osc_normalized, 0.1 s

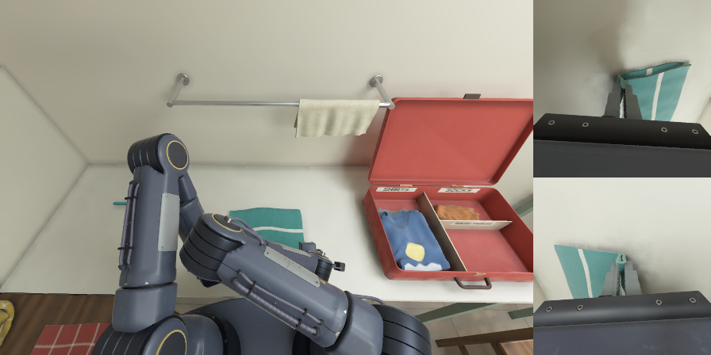R 344 -128 34, 50 0 -87, -87 0 -50, 7. L 344 132 34, 50 -1 -87, 87 1 50, 5. Base. Head 0 50. Camera 50 1 822, 64 0 -77, 0 -100 0

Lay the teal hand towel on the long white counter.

[0.000, 0.000, 0.000, 0.000, 0.000, 0.000, 0.90, -0.005, -0.001, -0.005, 0.000, 0.000, 0.000, 1.00, 0.000, 0.000, 0.000, 0.000, 0.000]
